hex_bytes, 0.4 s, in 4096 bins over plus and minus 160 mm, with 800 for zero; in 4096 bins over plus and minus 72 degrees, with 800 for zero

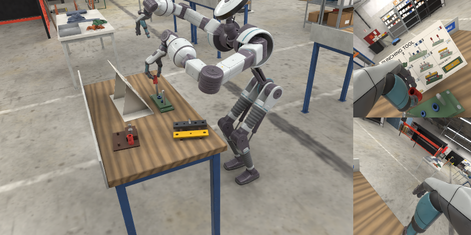R -302 561 2178, 0 100 -1, -64 1 77, 119, tips 21 -14 152, 30 130 154, 6 130 155. L -196 693 1674, 0 100 -1, 92 1 39, 20, tips 21 -37 153, 34 -78 154, 9 -77 154. Base. Camera 894, -4 52 85, 100 8 0

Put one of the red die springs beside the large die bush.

800800800800800800000800800800800800800800800800A9A8F98667F87F5825F36800800800800800800800800800800800800
